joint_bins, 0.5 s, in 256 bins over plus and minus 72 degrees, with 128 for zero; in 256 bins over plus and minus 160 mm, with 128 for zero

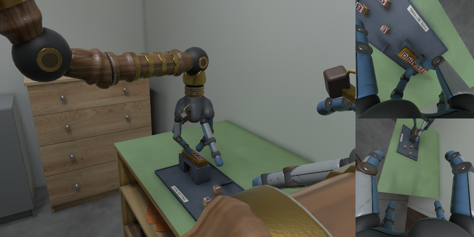R joints 7 5 -6 98 50 -90 19, 622 -37 298, 15 75 -64, 97 -22 -3, 195, tips 0 -110 179, 109 0 179, 0 109 179, -109 0 179. L joints 42 16 -20 74 5 -89 -11, 588 501 108, 0 0 -100, -98 -21 0, 17, tips 0 19 178, 143 0 160, 0 -18 178, -140 0 163. Torso joints 666. Camera 327 -293 508, 24 91 -34, 97 -26 -1

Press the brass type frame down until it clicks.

128 128 128 128 128 128 128 255 128 128 128 128 128 128 128 128 128 128 128 128 128 128 128 127 128 129 128 27 128 128 128 128 128 128 128 128 128 127 128 127 128
